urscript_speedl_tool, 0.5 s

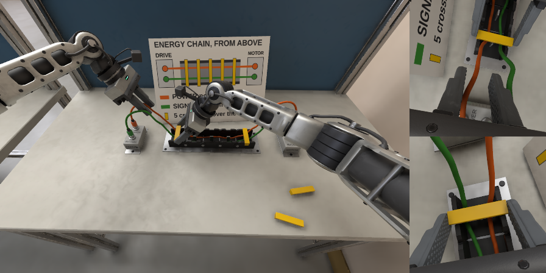R -86 439 389, -61 79 2, 3 0 100, 68. L -179 354 418, 50 87 -1, -2 0 -100, 28. Base. Head 0 50. Camera 492, 0 77 64, 100 0 0

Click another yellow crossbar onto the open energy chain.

speedl(in_tool([-0.005, 0.000, 0.016, 0.00, 0.00, 0.00]), a=5) # right
rq_move(121) # right
speedl(in_tool([0.000, 0.000, 0.000, 0.00, 0.00, 0.00]), a=5) # left
rq_move(190) # left
set_base([0.000, 0.000, 0.000])
set_head([0.00, 0.00])
